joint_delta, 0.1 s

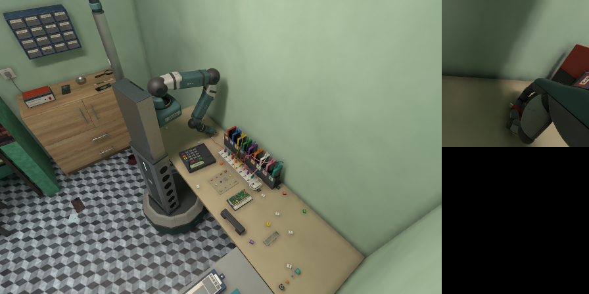R joints 20 87 124 -74 34, 384 -83 2, 28 26 -93, 69 -72 1, 0, tips 18 38 105, 19 57 106, 7 44 65. Torso joints 806. Base. Camera -541 -1028 1249, 51 46 -73, 68 -73 1

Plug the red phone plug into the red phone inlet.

R471503517478512500t501507497i501493497m500501498 B500500500
